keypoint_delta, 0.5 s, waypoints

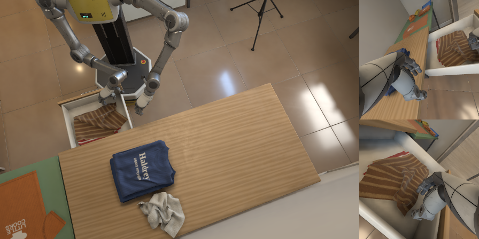R -491 1716 740, 0 100 0, -87 -1 -49, 54, tips 13 16 134, 25 85 135, 6 86 135, -11 86 132. L -225 1538 622, 0 100 0, 65 0 76, 55, tips 13 -15 134, 25 -86 135, 6 -87 135, -11 -87 131. Base. Camera 2459, 0 94 33, 100 0 0

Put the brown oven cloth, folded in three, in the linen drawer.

R497563486502498511485499526t500501500i500500500m500500500r500500500 L499500501503500503497500496t500500500i500500500m500500500r500500500 B500500500
